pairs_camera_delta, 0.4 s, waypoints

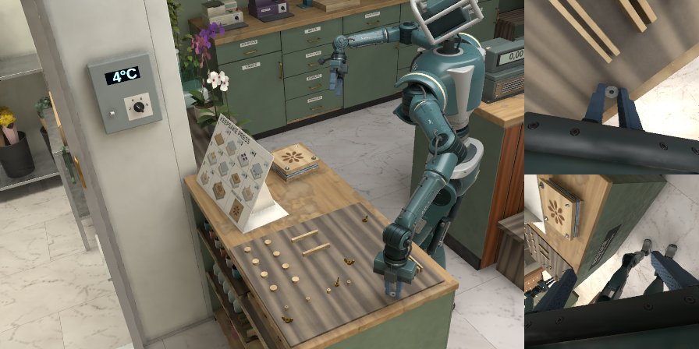R 321 -370 2317, -10 99 -1, 34 5 94, 110. L 383 343 1541, 9 84 54, 85 22 -48, 19. Base. Camera 2034, -9 -84 -54

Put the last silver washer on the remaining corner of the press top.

R: position x=+0 y=+0 z=+0 | L: position x=-40 y=-60 z=+33 rotation rx=+3.3 ry=+2.1 rz=-2.3 grip=-5 | base forward=+0 left=+0 turn_left=+0.0
